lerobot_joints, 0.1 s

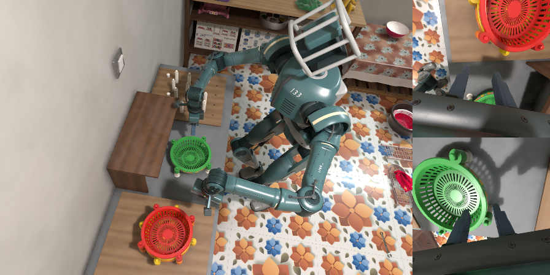R joints 62 27 -65 92 70 -88 73, 493 -69 118, 6 22 -97, -26 -94 -23, 40. L joints 86 53 -82 83 -93 83 -95, 557 317 203, 16 -9 -98, 81 -56 19, 40. Torso joints 343. Base. Camera 714 675 1219, -20 -52 -83, -96 25 8
{"right_j1.pos": 62.2, "right_j2.pos": 27.1, "right_j3.pos": -65.5, "right_j4.pos": 91.9, "right_j5.pos": 69.6, "right_j6.pos": -88.3, "right_j7.pos": 73.1, "right_grip.pos": 36, "left_j1.pos": 85.9, "left_j2.pos": 53.1, "left_j3.pos": -82.1, "left_j4.pos": 82.7, "left_j5.pos": -93.1, "left_j6.pos": 83.4, "left_j7.pos": -95.3, "left_grip.pos": 37, "t1.pos": 343.3, "forward.pos": 0.0, "left.pos": 0.0, "turn_left.pos": 0.0}

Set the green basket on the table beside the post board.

{"right_j1.pos": 61.5, "right_j2.pos": 26.7, "right_j3.pos": -65.9, "right_j4.pos": 91.1, "right_j5.pos": 68.8, "right_j6.pos": -87.2, "right_j7.pos": 72.7, "right_grip.pos": 36, "left_j1.pos": 84.1, "left_j2.pos": 52.1, "left_j3.pos": -81.6, "left_j4.pos": 71.6, "left_j5.pos": -93.5, "left_j6.pos": 79.9, "left_j7.pos": -98.0, "left_grip.pos": 37, "t1.pos": 343.5, "forward.pos": -0.1, "left.pos": 0.2, "turn_left.pos": 0.0}
